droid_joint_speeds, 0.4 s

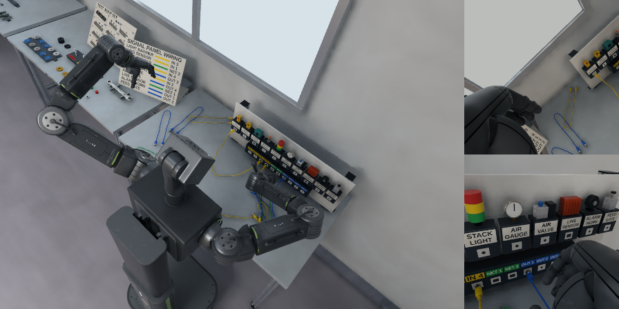R joints 91 34 -115 116 28 -75 156, 548 -76 202, 40 43 -81, 74 -67 0, 15, tips 14 20 90, 14 58 91, 5 37 63, -8 33 56, -18 33 50. L joints 48 132 -14 105 130 -81 2, 289 445 587, 0 0 -100, -100 0 0, 81, tips 13 10 103, 18 -89 104, 3 -90 105, -11 -90 102, -24 -88 86. Torso joints 797. Base. Camera -249 -359 1390, 52 32 -79, 66 -74 13

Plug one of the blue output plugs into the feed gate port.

[-0.24, -0.14, -0.07, -0.24, -0.22, 0.08, 0.12, 0.82, 0.000, 0.000, 0.000, 0.000, 0.000, 0.000, 0.000, 0.000, 0.000, 0.000, 0.000, 0.000, 0.000, 0.000, 0.000, 0.00, 0.00, 0.00, 0.00, 0.00, 0.00, 0.00, 0.00, 0.000, 0.000, 0.000, 0.000, 0.000, 0.000, 0.000, 0.000, 0.000, 0.000, 0.000, 0.000, 0.000, 0.000, 0.000, 0.001, 0.000, 0.000, 0.000]
